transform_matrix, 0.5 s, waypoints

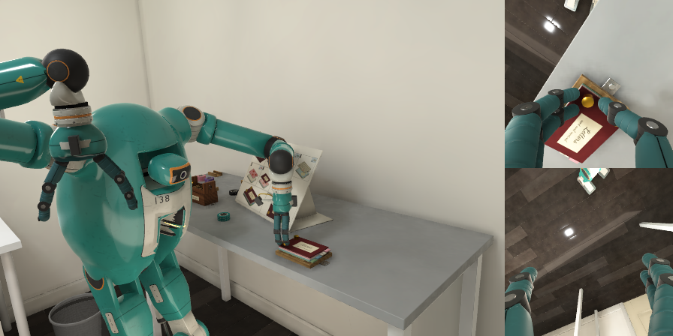R 310 -384 325, 1 0 -100, 68 73 1, 126, tips 0 -75 146, 12 74 147, -12 74 147. L 414 172 51, 0 0 -100, -29 96 0, 23, tips 0 20 146, 12 -19 147, -12 -19 147. Base. Camera 905 -796 539, -50 83 -24, 86 51 -6
right matrix: -0.730 0.684 0.005 0.310 0.684 0.730 0.004 -0.384 -0.001 0.006 -1.000 0.325; gripper: 0.126; thumb: 0.000 -0.075 0.146; index: 0.012 0.074 0.147; middle: -0.012 0.074 0.147
left matrix: -0.958 -0.287 0.000 0.414 -0.287 0.958 -0.004 0.172 0.001 -0.004 -1.000 0.051; gripper: 0.023; thumb: 0.000 0.020 0.146; index: 0.012 -0.019 0.147; middle: -0.012 -0.019 0.147
base: 0.000 0.000 0.000

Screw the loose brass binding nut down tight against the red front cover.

right matrix: -0.733 0.680 0.005 0.311 0.680 0.733 0.002 -0.384 -0.002 0.005 -1.000 0.325
left matrix: -0.924 -0.382 0.006 0.414 -0.382 0.924 -0.001 0.171 -0.005 -0.004 -1.000 0.051; thumb: 0.000 0.021 0.146
